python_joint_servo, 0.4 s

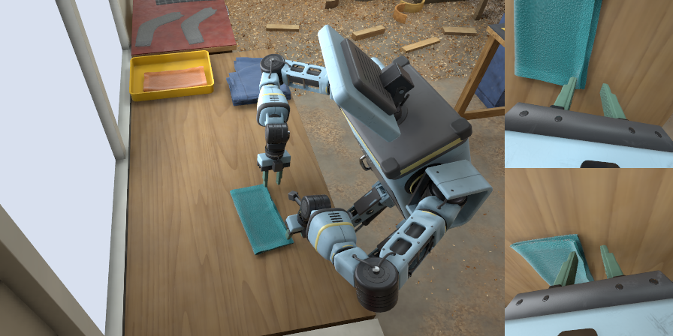R joints 111 52 -96 129 -106 70 -13, 409 -157 37, 11 22 -97, -99 -3 -12, 41. L joints 121 35 -108 127 -108 64 7, 404 78 35, 14 -21 -97, -99 -4 -13, 43. Torso joints 382. Base. Camera 754 733 1198, -19 -63 -75, -96 29 0
right.servo_j([1.939, 0.904, -1.682, 2.256, -1.845, 1.220, -0.233])
right.gripper.move(0.041)
left.servo_j([2.117, 0.608, -1.882, 2.209, -1.880, 1.119, 0.127])
left.gripper.move(0.043)
torso.move(0.382)
base.move(0.000, 0.000, 0.000)

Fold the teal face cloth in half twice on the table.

right.servo_j([1.994, 0.899, -1.629, 2.239, -1.713, 1.280, -0.264])
right.gripper.move(0.043)
left.servo_j([2.169, 0.617, -1.825, 2.193, -1.735, 1.158, 0.066])
